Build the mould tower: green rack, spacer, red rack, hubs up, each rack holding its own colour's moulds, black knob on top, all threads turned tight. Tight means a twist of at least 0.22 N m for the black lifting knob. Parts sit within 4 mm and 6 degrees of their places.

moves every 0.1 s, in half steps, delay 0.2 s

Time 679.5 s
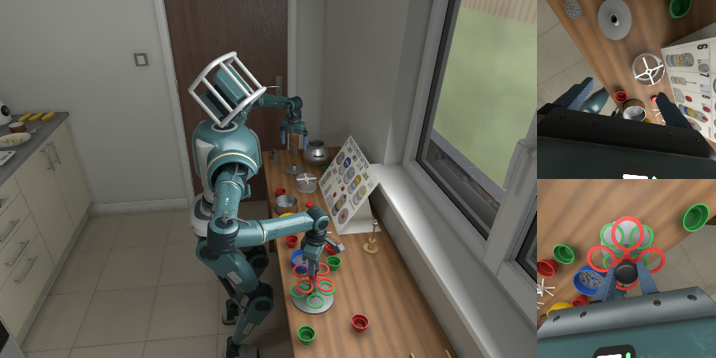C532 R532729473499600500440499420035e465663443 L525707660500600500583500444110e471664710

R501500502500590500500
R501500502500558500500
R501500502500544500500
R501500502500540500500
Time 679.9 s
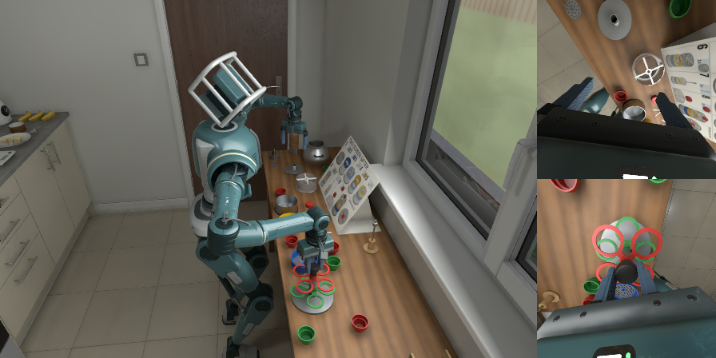C532 R532729473499600500404499471035e465663443 L525707660500600500583500444110e471664710

R501500502500540500500
R501500502500544500500
R501500502500570500500
R501500502500598500500
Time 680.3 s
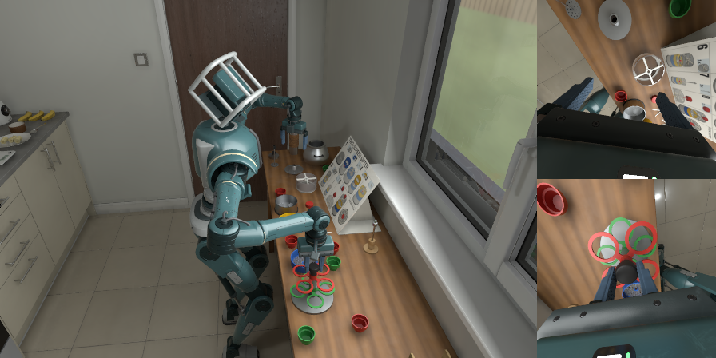C532 R532729473499600500400499501035e465663443 L525707660500600500583500444110e471664710

R501500502498616501500e501506497
R501500502498614501500
R501500502500588500500
R501500502500558500500
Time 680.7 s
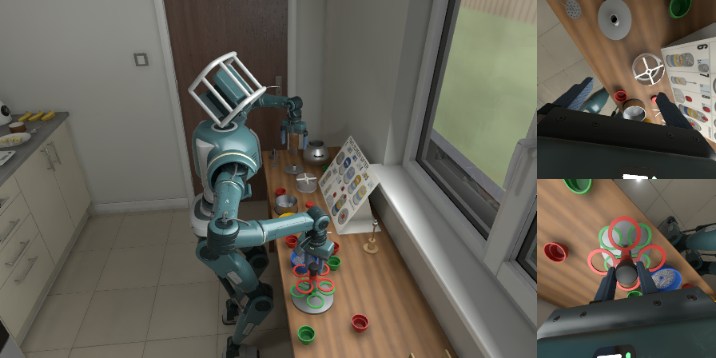C532 R532729473499600500427500568035e465664443 L525707660500600500583500444110e471664710

R501500502500544500500
R501500502500540500500
R501500502500538500500
R499500503500542500500
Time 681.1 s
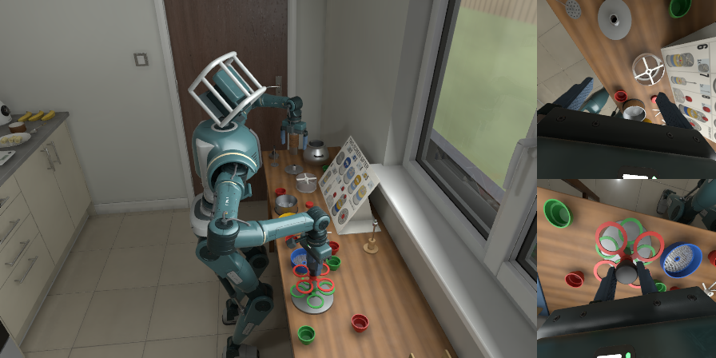C532 R532729473499600500457500590035e464664443 L525707660500600500583500444110e471664710

R501500502500570500500
R501500502500600500500
R501500502500614500500
R501500502500612500500e499506498
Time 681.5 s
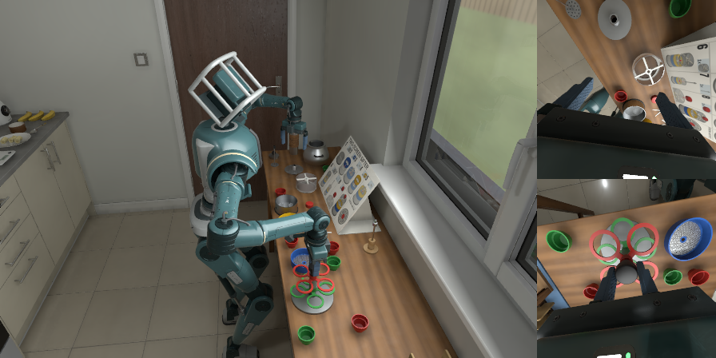C532 R532729473500600501504499600035e464663443 L525707660500600500583500444110e471664710

R499500503498588501500
R499500503498558501500
R499500503500544500500
R501500502500540500500
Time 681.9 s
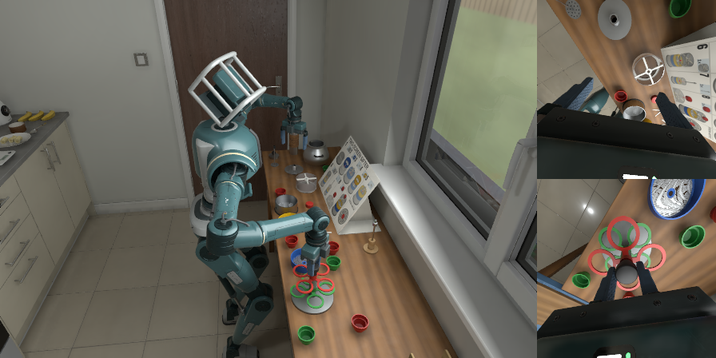C532 R532729473500600500565500576035e464664443 L525707660500600500583500444110e471664710

R501500502500538500500
R501500502500544500500
R501500502500570500500
R501500502500594500500
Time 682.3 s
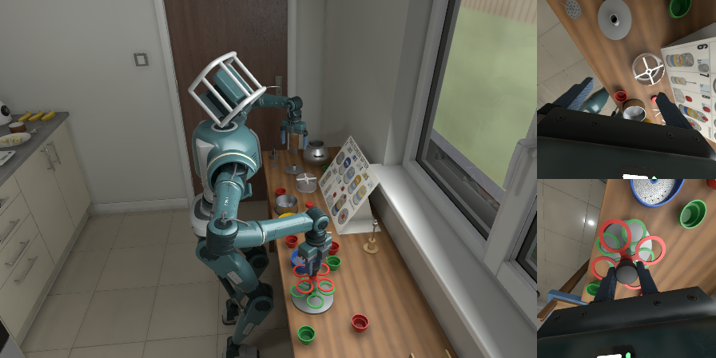C532 R532729473500600500582499557035e464664443 L525707660500600500583500444110e471664710

R501500502500584500500
R501500502498558501500
R501500502498542501500
R501500502500538500500
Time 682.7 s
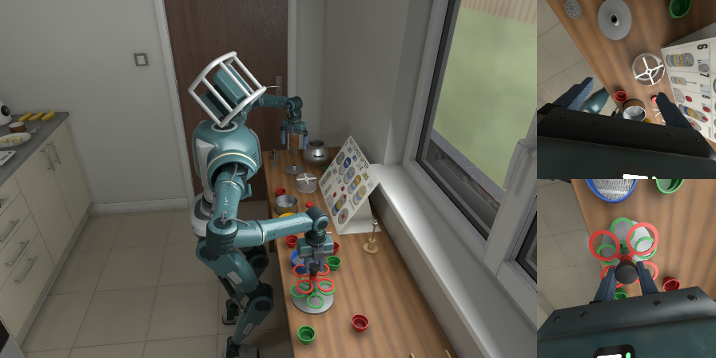C532 R532730473501600500600499506035e464663443 L525707660500600500583500444110e471664710

R501500502500540500500
R501500502500544500500
R501500502500570500500e501508497
R501500502500592500500
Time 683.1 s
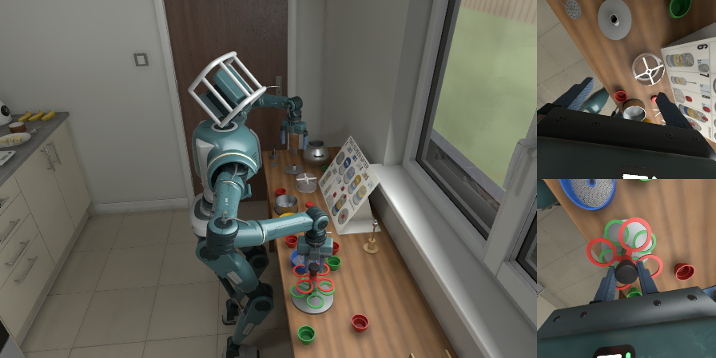C532 R532730473500600499596499471035e464663443 L525707660500600500583500444110e471664710

R501500502500568500500
hold
hold
R501500502502500499500
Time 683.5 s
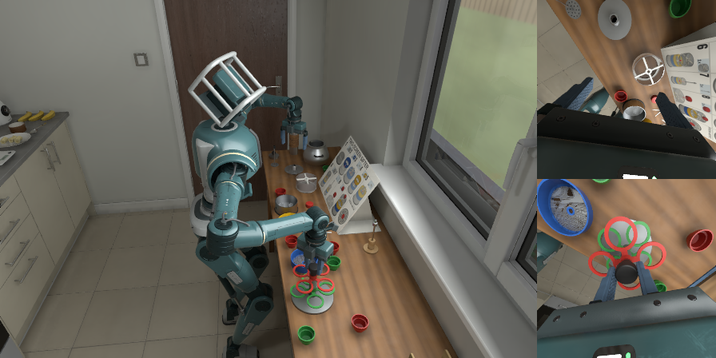C532 R532730473500600499578499437035e464664443 L525707660500600500583500444110e471664710

hold
hold
R501500502500498500509
hold
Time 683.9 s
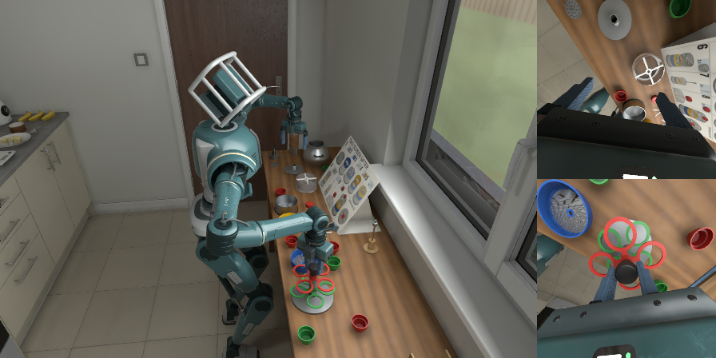C532 R532730473501600500577499437035e464664443 L525707660500600500583500444110e471664710

hold
hold
R500500500500492500500
R500500500500454500500
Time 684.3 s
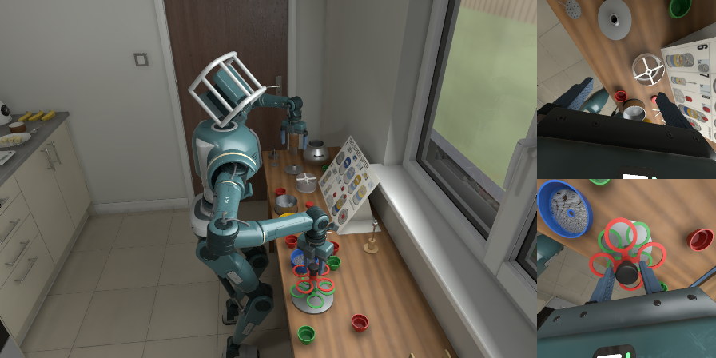C532 R532730473501600500578499438044e464664443 L525707660500600500583500444110e471664710

R500500500500410500500
R500500500500388500500
R500500500500382500500
R500500500500382500500
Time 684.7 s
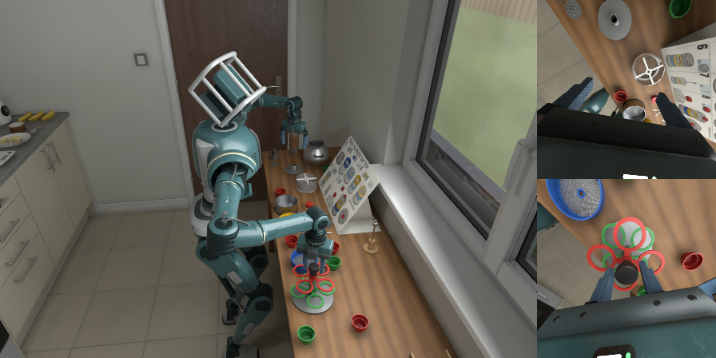C532 R532730473500600500599500485044e464664443 L525707660500600500583500444110e471664710

R500500500500382500500
R500500500500382500500e499506498
R500500500500382500500
R500500500500380500500
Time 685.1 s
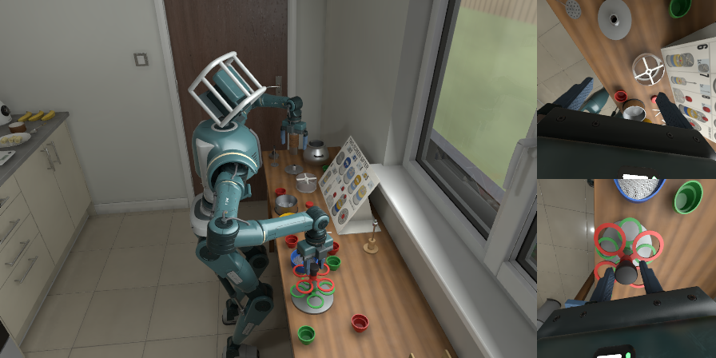C532 R532730473500600499578500563044e464663443 L525707660500600500583500444110e471664710

R500500500500380500500
R500500500500382500500
R500500500500382500500
R500500500502380499500
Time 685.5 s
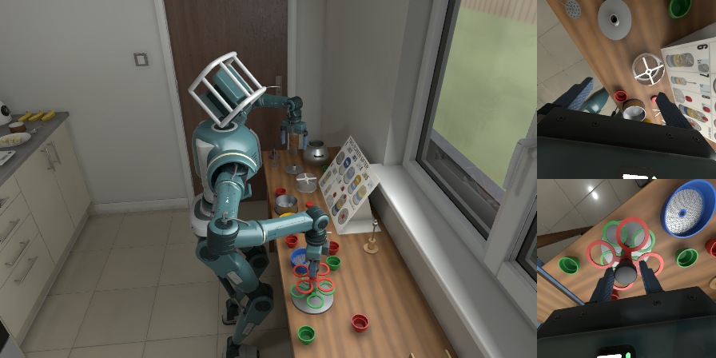C532 R532730473501600499493501600044e464663443 L525707660500600500583500444110e471665710

R500500500502382499500e497504499
R500500500500382500500
R500500500500382500500
R500500500500382500500
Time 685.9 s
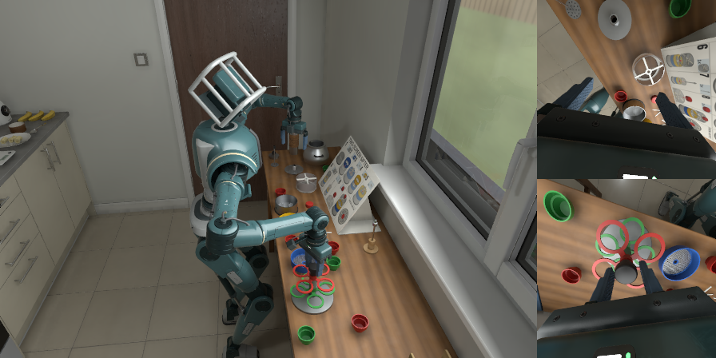C532 R532730473501600500421501561044e464664443 L525707660500600500583500444110e471665710

R500500500500382500500
R500500500500382500500
R500500500500380500500
R500500500500384500500e499504498
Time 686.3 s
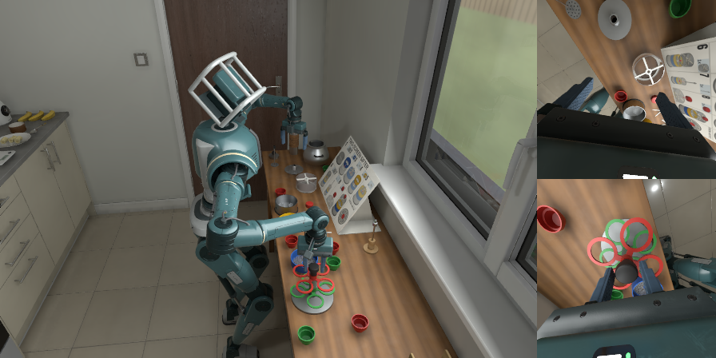C532 R532730474501600500402501481044e464663443 L525707660500600500583500444110e471665710

R500500500500382500500
R500500500500380500500
R500500500500380500500
R500500500500384500500
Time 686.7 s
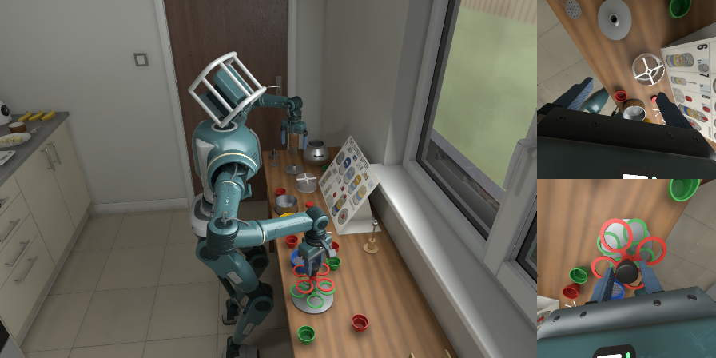C532 R532730473501600500449500414044e464663443 L525707660500600500583500444110e471665710

R500500500500392500488
R500500500500428500500
R500500500500470500500
hold
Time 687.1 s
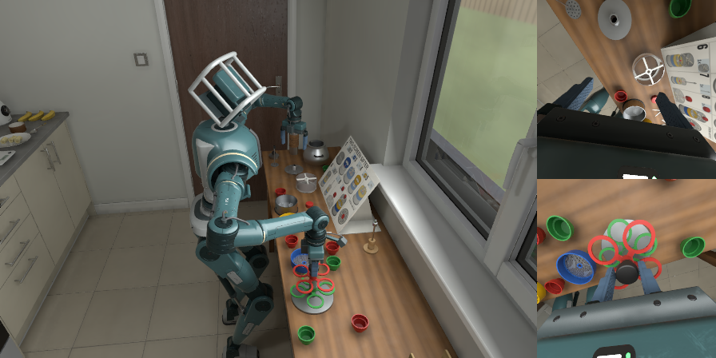C532 R532730473501600500507500400035e464663443 L525707660500600500583500444110e471665710

R501500502500508500500
R501500502500548500500e499506498
R501500502500590500500
R501500502500614500500
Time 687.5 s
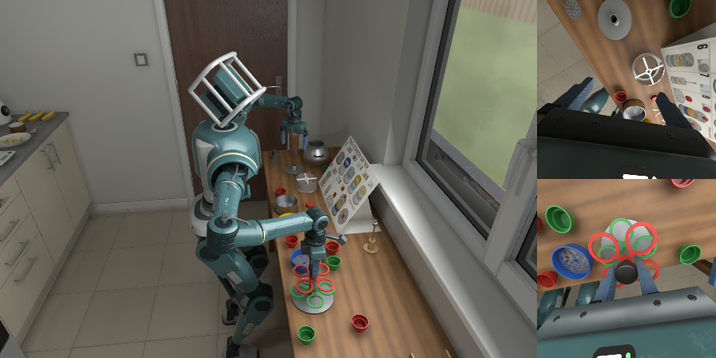C532 R532730473501600500488500401035e464663443 L525707660500600500583500444110e471665710

R501500502500618500500
R501500502500618500500
R501500502500620500500e501506497
R501500502500622500500
